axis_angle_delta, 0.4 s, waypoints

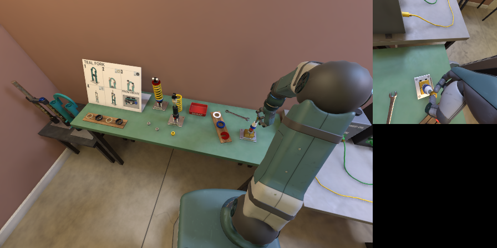R 537 -185 171, 55 24 -80, -73 -32 -60, 3, tips 19 33 107, 18 58 107, 7 43 66. Base. Camera 13 176 798, 60 3 -80, 4 -100 0

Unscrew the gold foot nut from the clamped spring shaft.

position: -0.4 0.2 0.0; rotation: 0.00 0.00 1.00 48.2; gripper: 0.0; thumb: -0.1 0.9 -0.5; index: 0.1 -0.7 -0.3; middle: 0.0 0.1 -0.3
base: 0.0 0.0 0.0
